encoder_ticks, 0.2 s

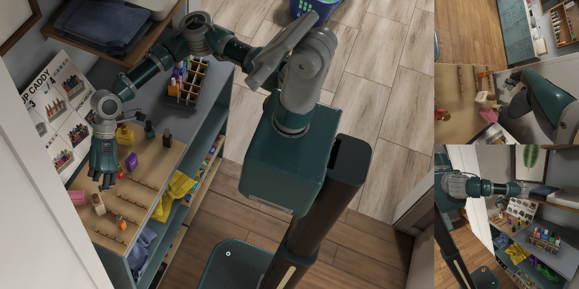R joints 78 25 -98 87 115 -48 -91, 503 95 176, 29 25 -93, -65 76 0, 44, tips 15 17 125, 24 76 126, 6 77 126, -10 40 66, -21 39 59. Torso joints 867. Base. Camera 42 571 1321, 15 -52 -84, -93 -36 6
2938,2335,935,3043,3356,1505,1009,44,15,17,125,24,76,126,6,77,126,-10,40,66,-21,39,59,867,0,0,2048

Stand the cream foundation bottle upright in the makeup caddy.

2884,2260,955,2924,3373,1470,887,44,15,17,125,24,76,126,6,77,126,-10,39,66,-21,39,58,866,0,0,2048
